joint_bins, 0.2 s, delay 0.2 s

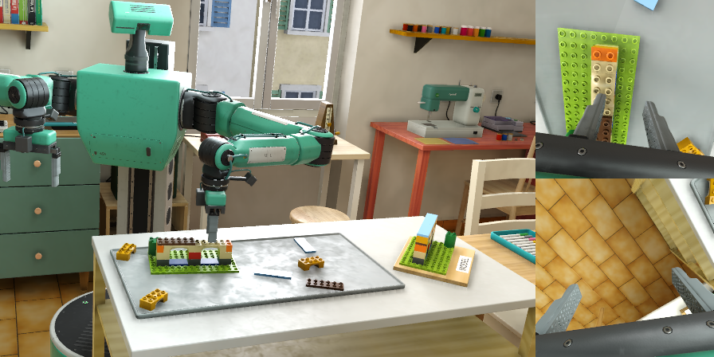R joints 102 25 -91 86 -79 95 -119, 633 -87 1001, 1 1 -100, 0 100 1, 110. L joints 84 60 -81 103 88 -94 -33, 574 353 891, 0 0 -100, 97 24 0, 46. Torso joints 534. Base. Camera 2073 570 1514, -95 -6 -29, -9 99 9

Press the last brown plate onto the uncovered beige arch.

128 128 128 128 128 128 128 255 124 139 129 115 127 132 97 106 128 128 128 128
